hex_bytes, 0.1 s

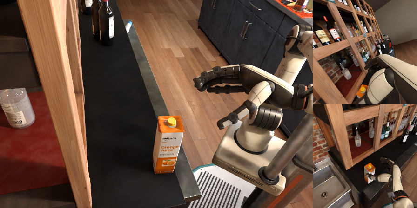R 187 415 470, -86 45 -22, -32 -14 94, 122, tips 21 -5 177, 30 138 178, 6 138 178, -18 139 173, -39 138 151. Camera 681, 7 68 73, 100 -10 0

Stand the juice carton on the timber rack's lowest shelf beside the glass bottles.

7C982F8357B181989919F800800800800800800800800800800800800800800800
